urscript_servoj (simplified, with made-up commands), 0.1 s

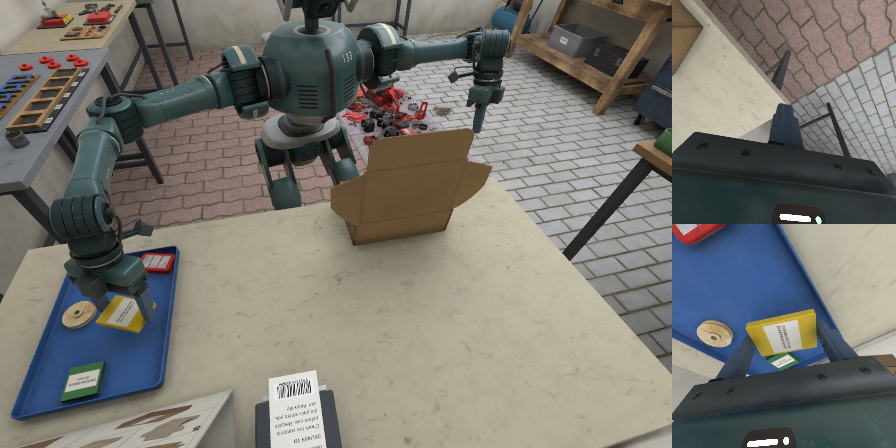R joints 106 72 -106 65 -92 80 -148, 491 -604 64, 16 -14 -98, 62 78 -1, 84. L joints 94 77 -73 120 -85 101 -111, 387 338 139, 17 0 -98, -41 91 -7, 0. Torso joints 252. Base. Camera 931 -392 618, -60 32 -73, 46 89 1
right: servoj([1.8426, 1.2550, -1.8572, 1.1407, -1.6015, 1.4001, -2.5905])
right: rq_move(61)
left: servoj([1.6427, 1.3438, -1.2716, 2.1027, -1.4903, 1.7556, -1.9449])
left: rq_move(255)
set_torso([0.252])
set_base([0.000, 0.000, 0.0000])

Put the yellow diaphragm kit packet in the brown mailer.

right: servoj([1.9190, 1.3090, -1.8549, 1.3914, -1.6372, 1.4847, -2.4109])
right: rq_move(66)
left: rq_move(254)
set_base([0.000, 0.000, 0.0001])
